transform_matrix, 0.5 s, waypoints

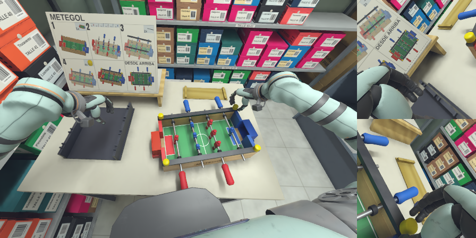R 455 -351 105, 0 0 -100, 95 31 0, 29, tips 12 18 104, 18 60 105, 3 60 106. L 445 164 171, 1 0 -100, -91 41 -1, 34, tips 13 -16 105, 18 -63 106, 3 -63 105. Base. Head -12 49. Camera 125 -16 553, 56 -13 -82, -20 -98 2
right matrix: -0.309 0.951 0.000 0.455 0.951 0.309 0.001 -0.351 0.001 0.000 -1.000 0.105; gripper: 0.029; thumb: 0.012 0.018 0.104; index: 0.018 0.060 0.105; middle: 0.003 0.060 0.106
left matrix: -0.408 -0.913 0.005 0.445 -0.913 0.408 -0.005 0.164 0.002 -0.007 -1.000 0.171; gripper: 0.034; thumb: 0.013 -0.016 0.105; index: 0.018 -0.063 0.106; middle: 0.003 -0.063 0.105
base: 0.000 0.000 0.000
head: -0.201 0.849

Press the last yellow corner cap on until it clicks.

right matrix: -0.309 0.951 0.000 0.473 0.951 0.309 0.001 -0.346 0.001 0.000 -1.000 0.120; gripper: 0.030; middle: 0.004 0.060 0.106
left matrix: -0.408 -0.913 0.005 0.445 -0.913 0.408 -0.006 0.164 0.003 -0.007 -1.000 0.171
